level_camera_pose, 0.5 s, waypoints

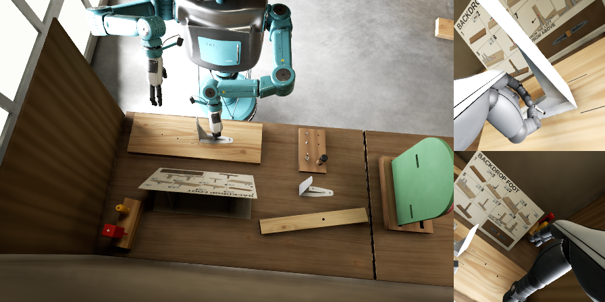R -233 952 575, 0 100 0, -14 0 -99, 96, tips 15 -12 123, 21 106 124, 4 106 125. L -44 1224 517, -1 100 -1, -25 1 97, 0, tips 19 -36 106, 20 -54 108, 7 -45 63. Base. Camera 1294, 1 94 33, 100 -1 0
R442738394500600500486500401096t500500500i500500500m500500500 L489806379499600499475501597000t500500500i500500500m500500500 B500500500

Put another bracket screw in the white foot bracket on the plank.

L490809379498600496475503597000t501494497i500506496
